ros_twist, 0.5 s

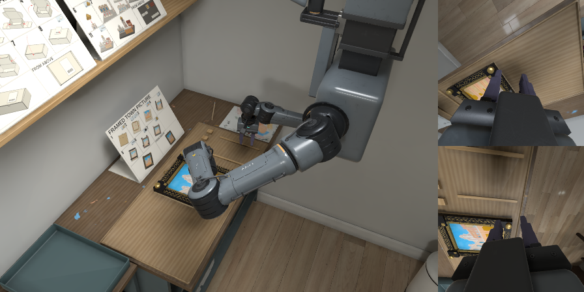R 395 -203 178, 0 0 -100, -96 -28 0, 40. L 397 215 179, 0 1 -100, 64 77 1, 41. Base. Camera -35 1069 1370, 30 -67 -68, -90 -43 2

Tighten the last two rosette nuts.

finished: true
